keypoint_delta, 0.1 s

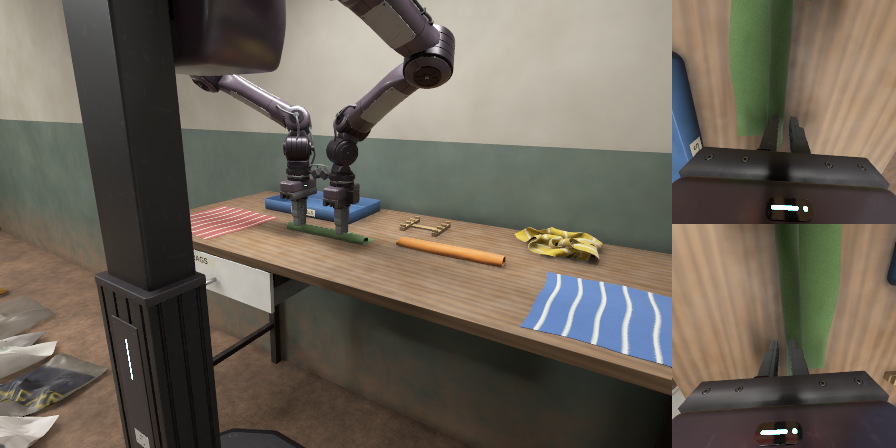R 17 316 1020, 1 100 0, 55 -1 83, 15. L -104 315 1102, 0 100 0, -55 0 -83, 15. Base. Camera 1202, 0 28 96, 100 0 0

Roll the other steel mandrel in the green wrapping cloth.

R505503507497499496502499504 L505502507497499496502499504 B500500500
